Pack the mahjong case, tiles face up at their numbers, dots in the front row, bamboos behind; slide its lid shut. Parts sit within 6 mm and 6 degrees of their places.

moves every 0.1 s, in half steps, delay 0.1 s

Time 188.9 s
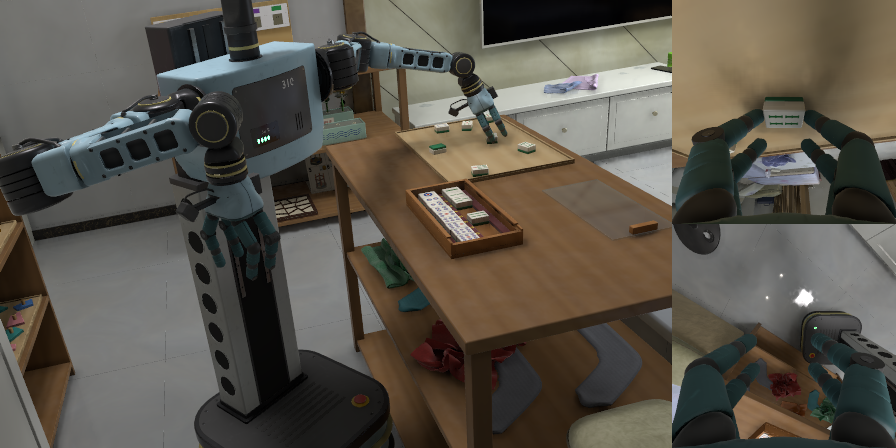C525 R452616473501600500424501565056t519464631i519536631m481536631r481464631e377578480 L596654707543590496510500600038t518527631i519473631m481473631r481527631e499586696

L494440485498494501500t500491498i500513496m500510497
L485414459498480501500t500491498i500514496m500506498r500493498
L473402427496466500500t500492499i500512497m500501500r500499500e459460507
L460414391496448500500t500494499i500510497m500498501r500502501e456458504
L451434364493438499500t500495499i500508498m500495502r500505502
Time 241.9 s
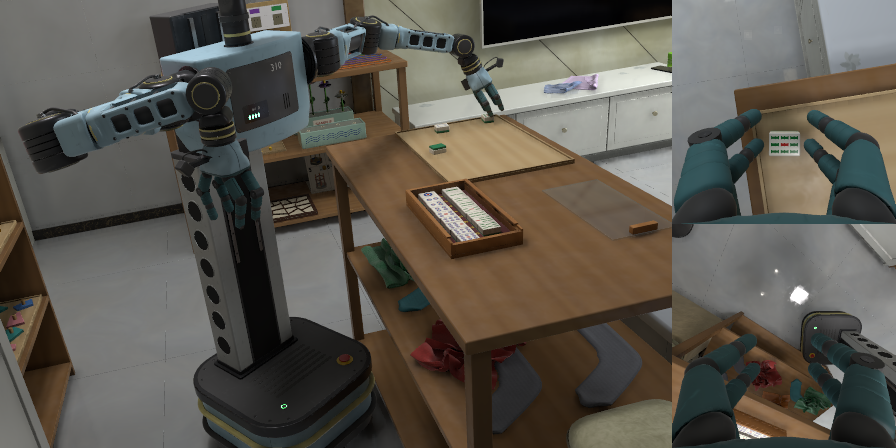C525 R441616519500600500425501566056t519464631i519536631m481536631r481464631e366578527 L603651757542591502506500400047t518532631i519469631m481469631r481531631e508582737

L495518498m500499500
L497512497
hold
hold
hold
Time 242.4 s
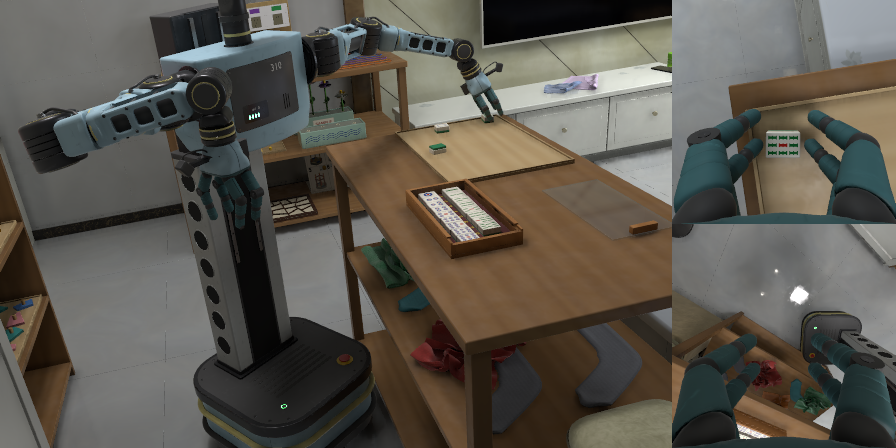C525 R441616519500600500425501566056t519464631i519536631m481536631r481464631e366578527 L603654756542591502506500400048t518532631i519468631m481468631r481532631e508583737

hold
L498500501t500495500i500505500m500505500r500495500
L499502503502498499500
Li500505500r500495500
L498500501i500501500m500501500r500499500
L497498499500500500500t500497500i500506499m500505500r500494499
L499492498t500493499i500511497m500511498r500489497
